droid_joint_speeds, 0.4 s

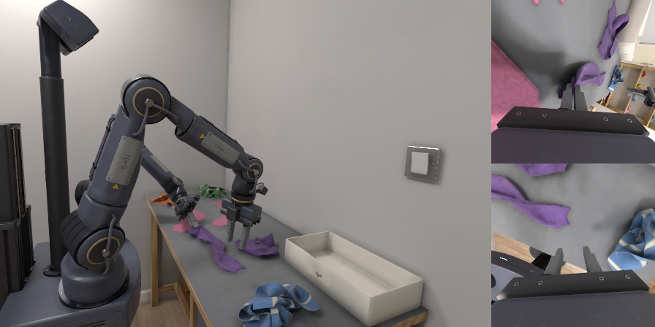R joints -22 21 -23 103 -5 61 -24, 425 -202 890, -5 13 -99, 46 -88 -14, 39. L joints 60 38 42 118 16 33 -23, 417 183 797, 24 -75 -62, 19 -58 79, 3. Torso joints 409. Base. Camera 94 -906 1231, 44 89 -14, 90 -44 4

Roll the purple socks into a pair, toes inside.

[-0.03, 0.15, 0.13, -0.07, -0.15, 0.00, -0.35, 0.64, 0.00, 0.00, 0.00, 0.00, 0.00, 0.00, 0.00, 1.00, 0.000, 0.000, 0.000, 0.000]
